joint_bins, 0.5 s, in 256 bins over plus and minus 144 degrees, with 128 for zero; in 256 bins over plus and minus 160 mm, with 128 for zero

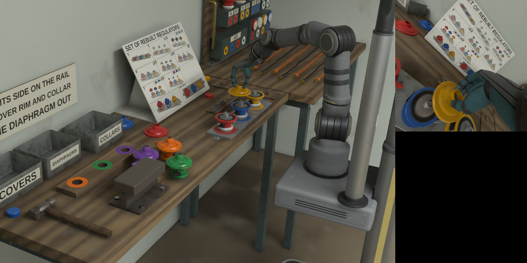R joints 75 0 42 110 24 38 -40, 450 -185 123, 0 0 -100, 99 -14 0, 18, tips 13 24 104, 20 56 105, 4 55 105. Torso joints 406. Base. Camera -240 1667 850, 38 -82 -42, -90 -44 4

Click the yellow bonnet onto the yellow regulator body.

134 136 128 121 123 130 125 11 128 128 128 128 128 128 128 128 128 128 128 128 128
